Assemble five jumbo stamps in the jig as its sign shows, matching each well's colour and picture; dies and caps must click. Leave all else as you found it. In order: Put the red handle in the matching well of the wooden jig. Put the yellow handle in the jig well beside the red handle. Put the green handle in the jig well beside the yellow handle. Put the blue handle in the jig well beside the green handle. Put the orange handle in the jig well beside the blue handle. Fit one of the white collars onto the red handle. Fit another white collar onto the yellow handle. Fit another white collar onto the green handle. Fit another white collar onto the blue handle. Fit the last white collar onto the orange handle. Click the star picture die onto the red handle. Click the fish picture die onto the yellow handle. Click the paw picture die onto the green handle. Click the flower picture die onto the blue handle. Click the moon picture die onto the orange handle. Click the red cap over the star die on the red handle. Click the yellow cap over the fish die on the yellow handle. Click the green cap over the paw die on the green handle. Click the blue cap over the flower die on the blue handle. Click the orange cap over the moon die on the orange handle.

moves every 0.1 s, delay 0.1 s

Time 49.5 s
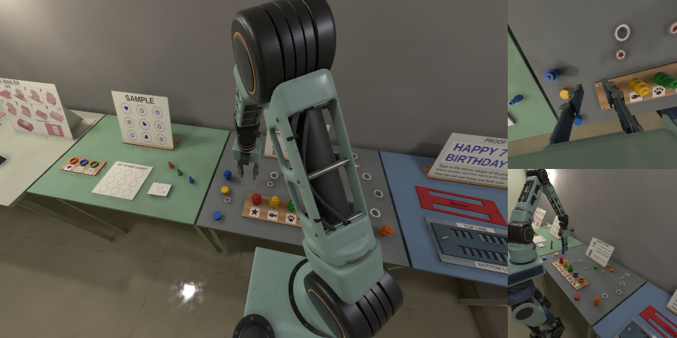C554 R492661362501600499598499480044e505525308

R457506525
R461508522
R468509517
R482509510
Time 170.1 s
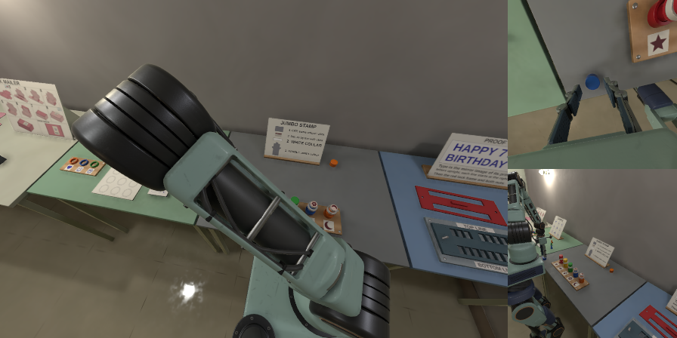C554 R463677323500600500598500481053e478530284

R500518501500501500500
R500516501
R500508500500500500460
R500503500500500500460
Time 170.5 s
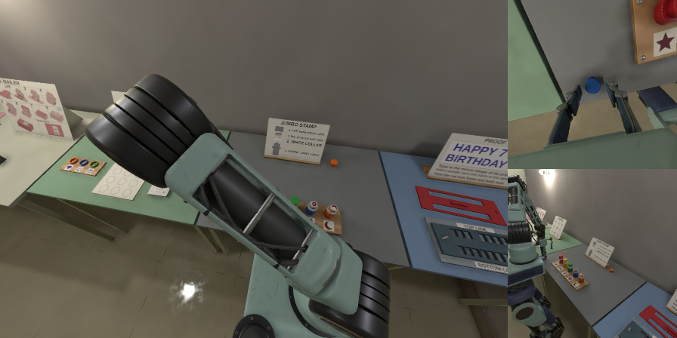C554 R463683323500600500598500480053e476534287

R500502500500500500460
R500501500500500500460
R501500500500500500490
R501500500500500500490
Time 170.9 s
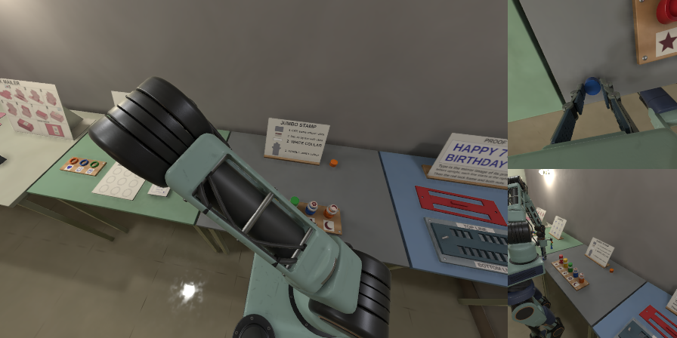C554 R463683323500600500598500480035e476534287

R500500500500500500490
hold
hold
hold
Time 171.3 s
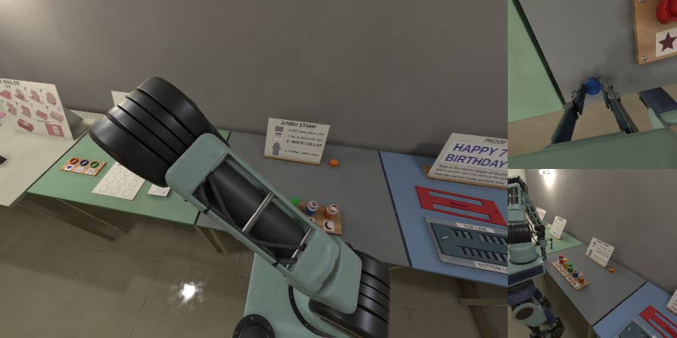C554 R463683323500600500598500480034e476534287

R500494500
R502485500
R513473500
R525466501e522471489
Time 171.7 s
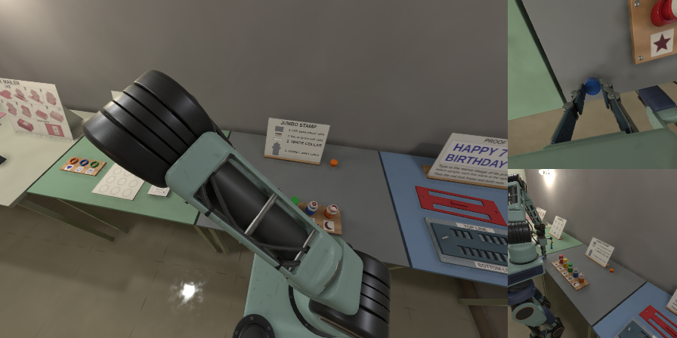C554 R465677323500600500598500480034e479529285

R537468502e527471494
R544476503e529475500
R548482503e529479504
R549485503e529482505
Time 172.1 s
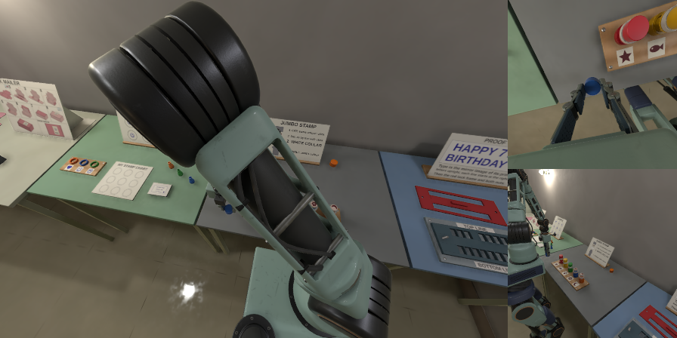C554 R483665324500600500598500480034e492517284

R550487503e529484506
R551489503e529487506
R550491503e528489507
R550492503e527491507
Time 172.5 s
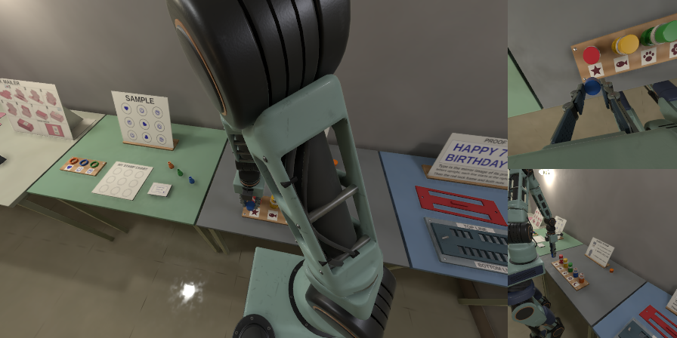C554 R505660325500600500598500480034e506511287

R551493504e528492507
R551494503e527494507
R552495503e526495507
R551496503e526497508
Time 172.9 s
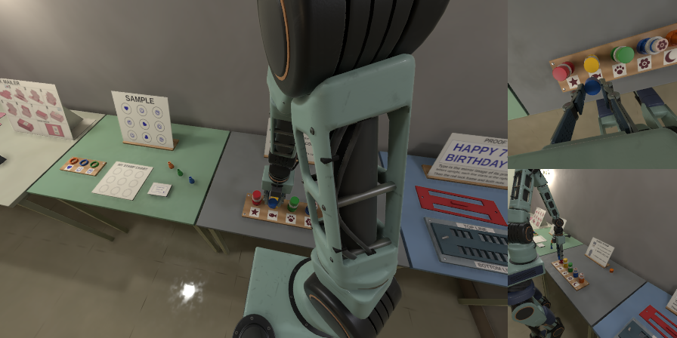C554 R527657326499600500598501480034e519507290

R551498503e525499508
R552498503e525500509
R552499503e525501510
R550501503e525503512
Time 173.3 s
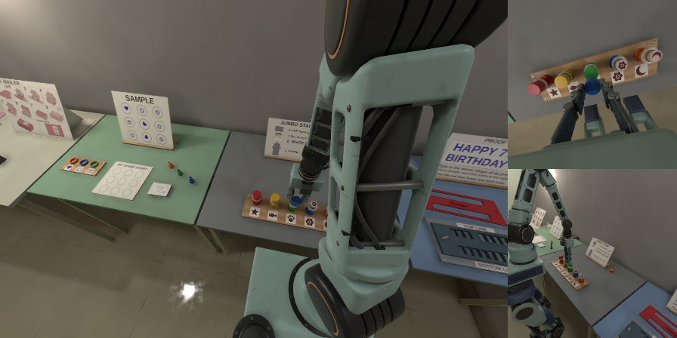C554 R550656327499600500598501480034e531507294

R544505502e523506514
R535508502e519507514
R520509501
R506507501
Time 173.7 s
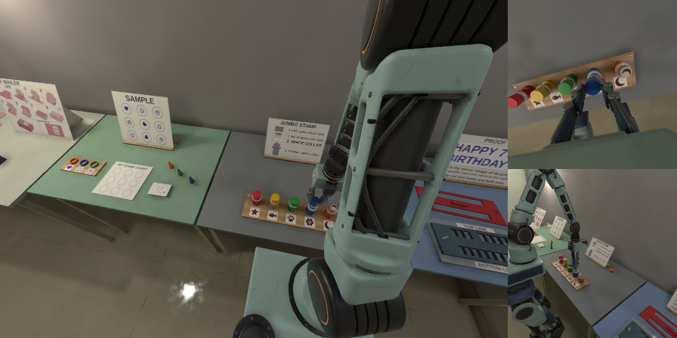C554 R564659328499600500598500480034e540510300

R500504500
hold
hold
hold
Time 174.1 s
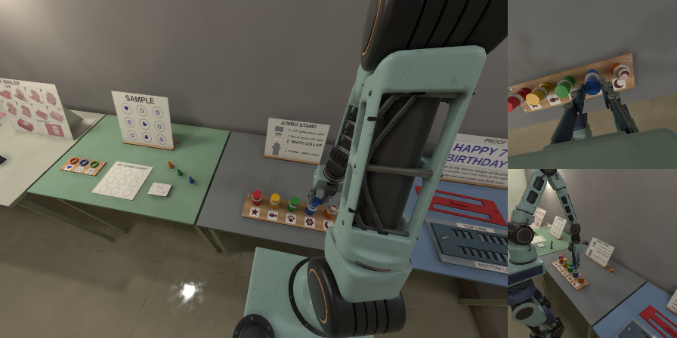C554 R565660328500600500598500480034e540510301

hold
R500503500
R500506500
R500509500
R499511500
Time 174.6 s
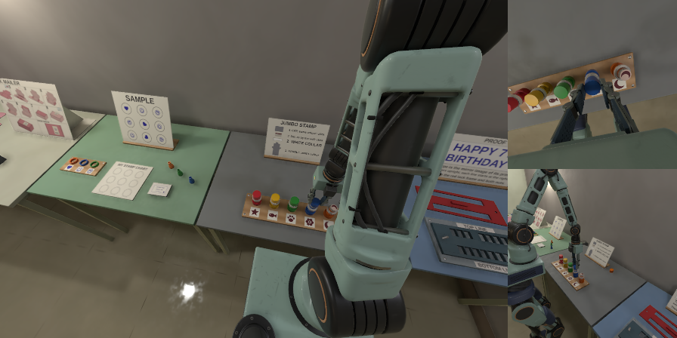C554 R565663328500600500598500480034e541512303

R500512500
R500513500
R500512500
R500511500
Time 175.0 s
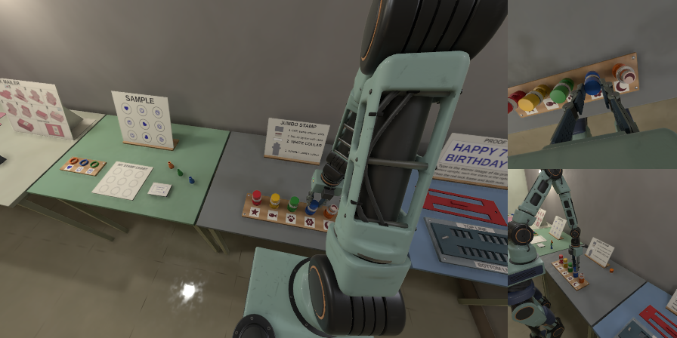C554 R565667328500600500598500480034e544514307

R500514500
R500516500
R500512500
R500506500
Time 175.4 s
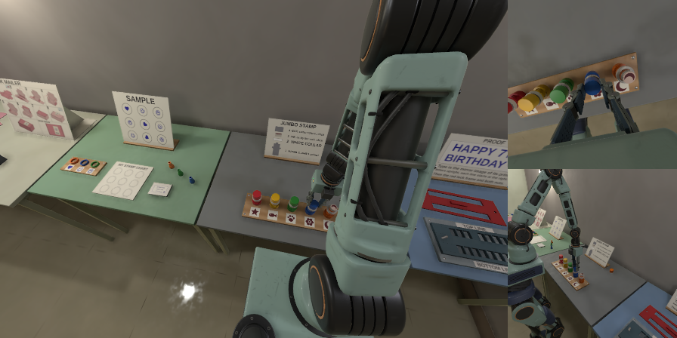C554 R565667329500600500598500480034e544514307

R500500500
R500494500
R500493500
hold
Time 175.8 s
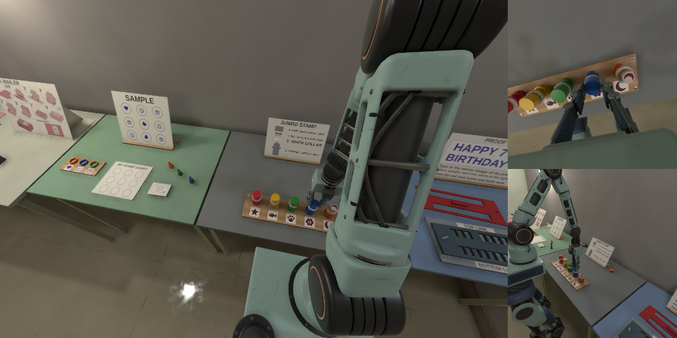C554 R565665328500600500598500480034e543513305

hold
hold
hold
R500504500500500500505
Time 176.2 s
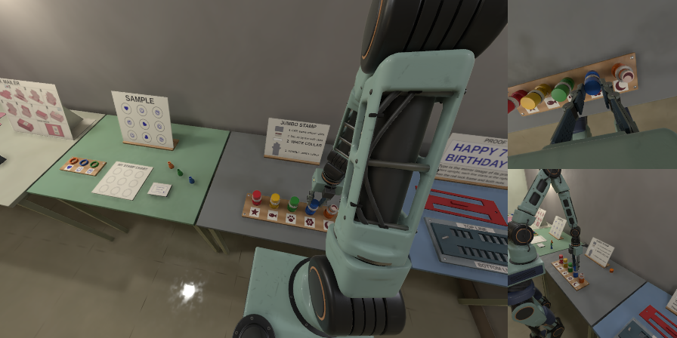C554 R565665328500600500598500480034e543513304

R500507499500500500518
R500506499
hold
R499500500
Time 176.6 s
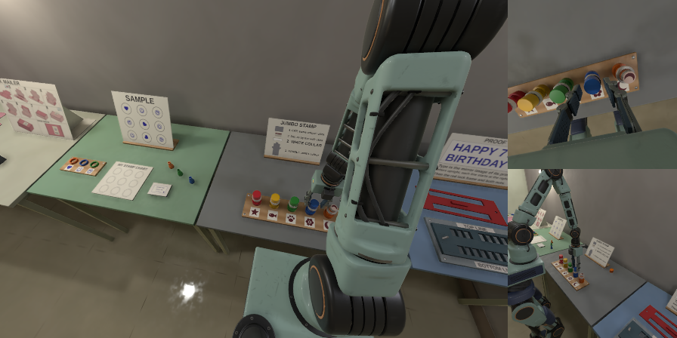C554 R565667328500600500598500480052e544514306

hold
hold
hold
hold
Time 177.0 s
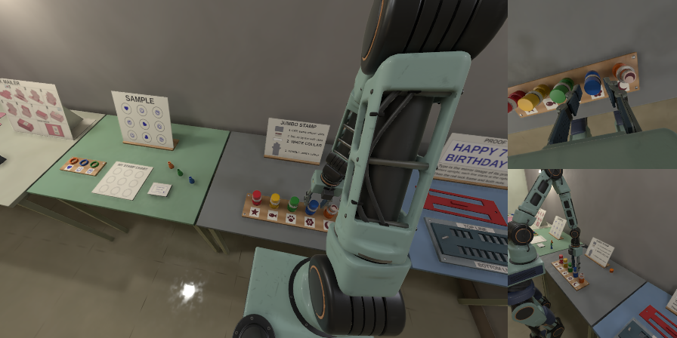C554 R564667328500600500598500480052e544514306

R500492500
R502483503
R510478515
R519481528
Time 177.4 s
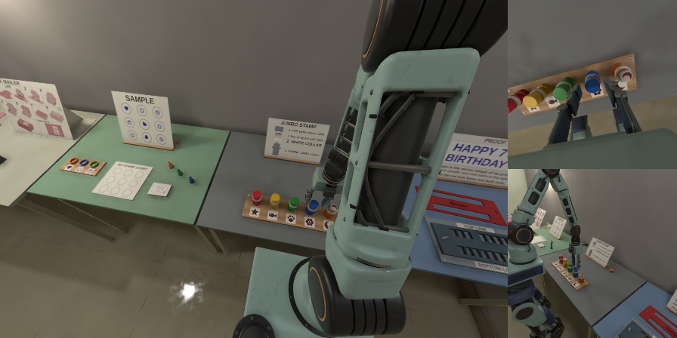C554 R566661331500600500598500480052e541511303

R524489537e498509512
R526498540e503516522
R527504542e508520526
R529507543e511523527
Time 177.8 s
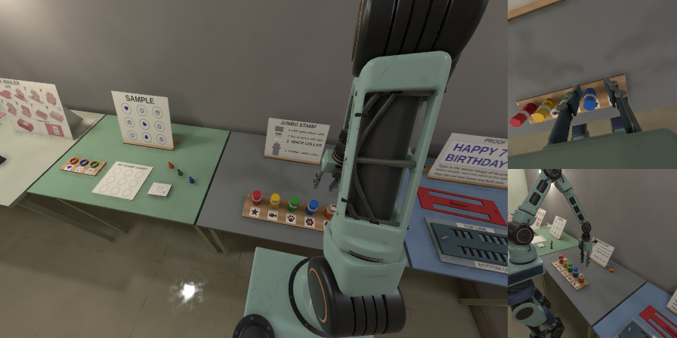C554 R578659347500600499598500480052e542517310

R528508542e512525526
R527509541e512526524
R526510541e513528523
R526511541e515530523
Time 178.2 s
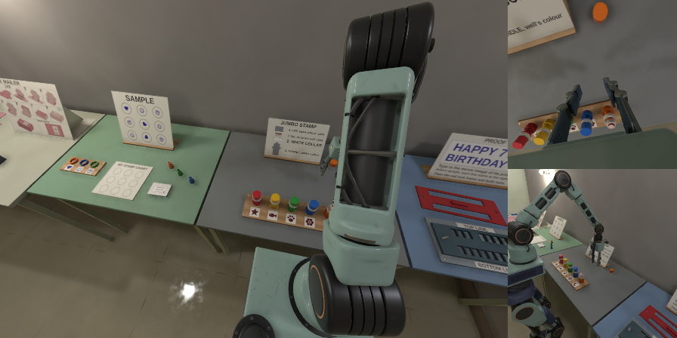C554 R590662366500600499598500480052e548529322

R527513541e516532522
R527514540e517535521
R526515540
R525516539
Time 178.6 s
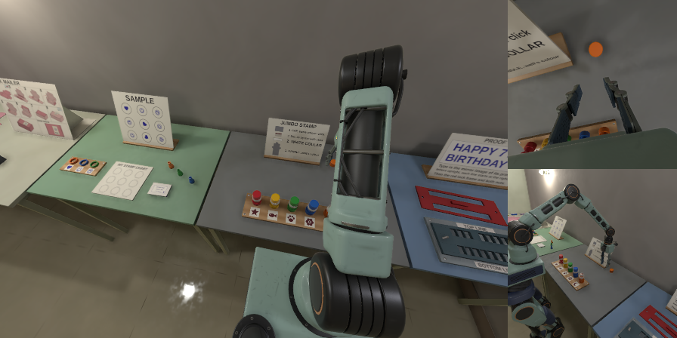C554 R601668383500600499598500480052e555545331

R522518534
R517518527
R509515515
R503510505
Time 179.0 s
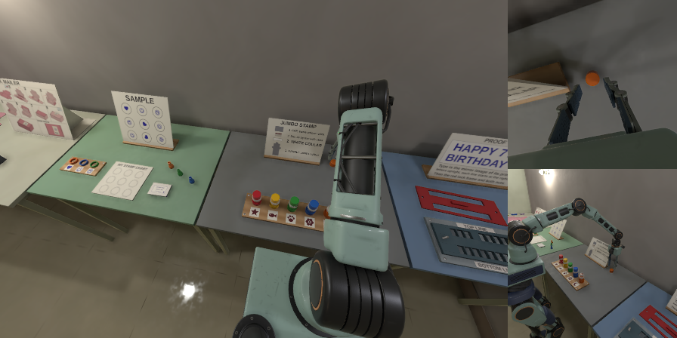C554 R609676394500600499598500480052e562560336

hold
hold
hold
hold
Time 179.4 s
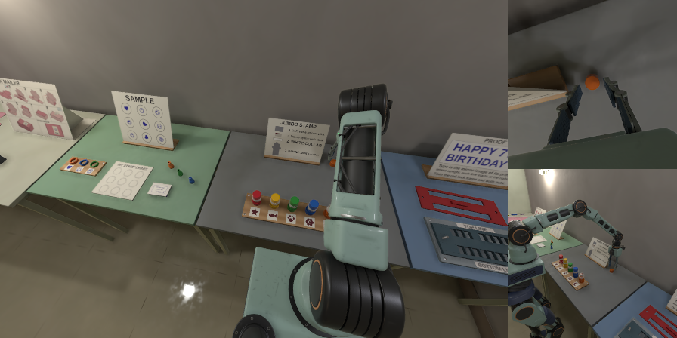C554 R609677395500600500598500480052e562561336

hold
R500500500
R500502500
R500510500
R500517500
R500516500
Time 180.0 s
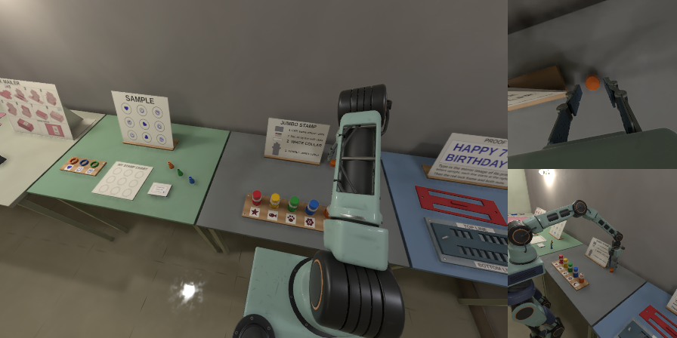C554 R609680395500600500598500480052e563563337

R500509500500499500460
R500504500500499500460
R500502500500500500460
R500501500500500500460
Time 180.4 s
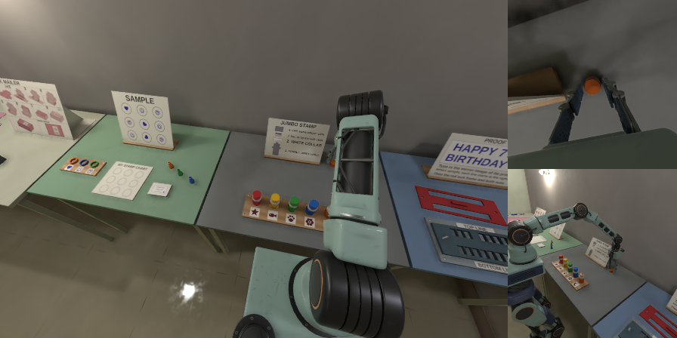C554 R609683395500600500598500481036e563565337

hold
hold
R499493500
R498486497
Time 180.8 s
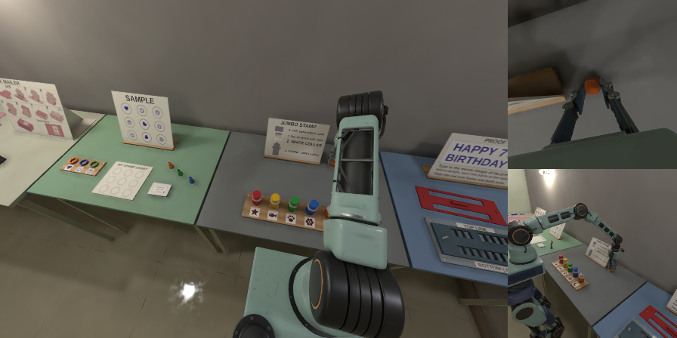C554 R609683394500600500598500481034e563564337

R493480481
R488479463
R484478454e484452483
R483480452e484456481
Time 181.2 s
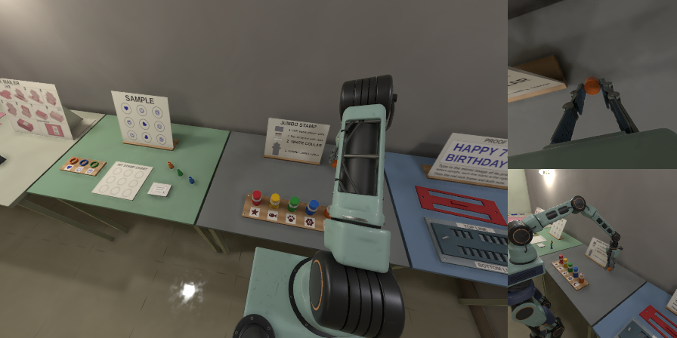C554 R605675384500600501598500481034e558547331

R484482452e488460480
R484483452e490463478
R484484451e491465476
R483485451e492468474
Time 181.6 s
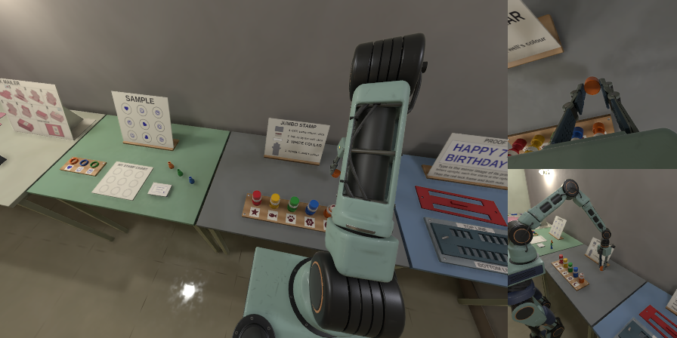C554 R598667363500600501598500481034e553530321

R483485451e493469473
R484486451e493472472
R484487451e494474471
R484489451e495476471
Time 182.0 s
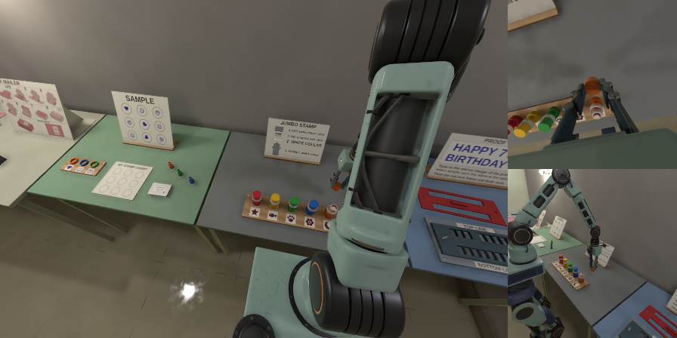C554 R590660341500600501598500481034e551516308

R485494457e498482476
R488500466e501489484
R494505480e502497494
R498506494e503502502
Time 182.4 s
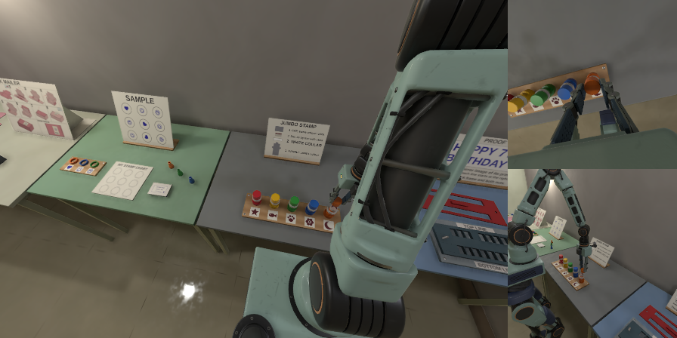C554 R584658325500600500598500481034e551511300

R500504500e502502504
Re500501502
hold
hold
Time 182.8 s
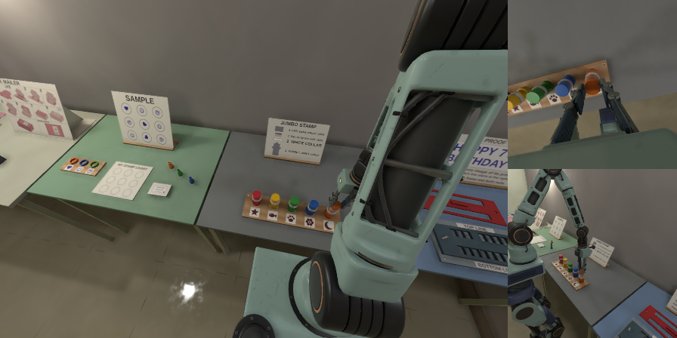C554 R584660324500600500598500481034e551511301

hold
hold
R500504500
R500507500501501500500
R501509500
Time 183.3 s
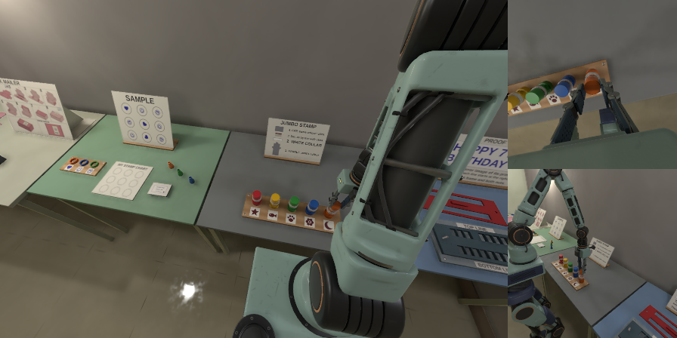C554 R584661324500600500598500480034e552512302

R500510499
R500512500
R500514500
R501513500
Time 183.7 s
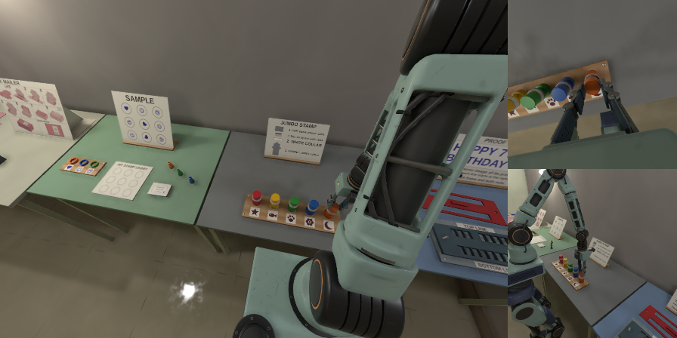C554 R584667324500600500598500480034e556515305

R500511500
R500514501
R500515501
R499511500
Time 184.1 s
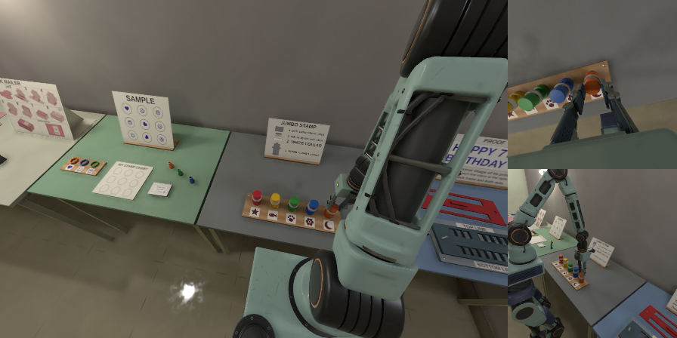C554 R585667325500600501598500480034e557516306

R499505500
R500499500
R500494500
R500493500
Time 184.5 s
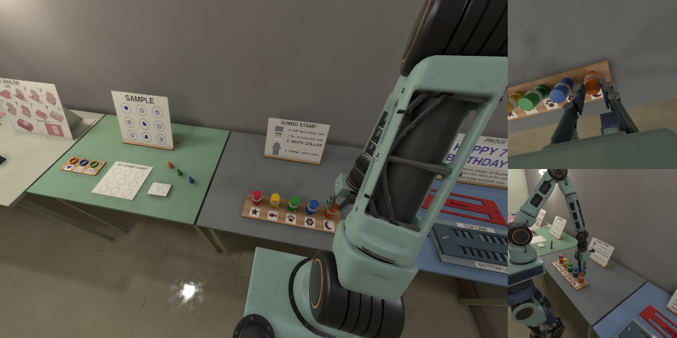C554 R584666324500600501598500480034e556514304

hold
R500499500
hold
hold
hold
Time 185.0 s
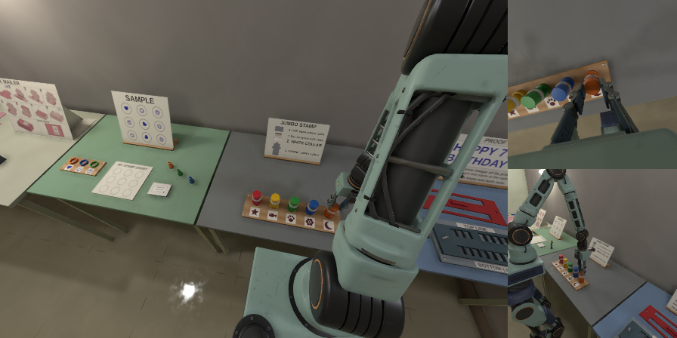C554 R584665324500600501598500480034e555514304

R500504500500500500505
R500507500499500500518
R500505500
hold
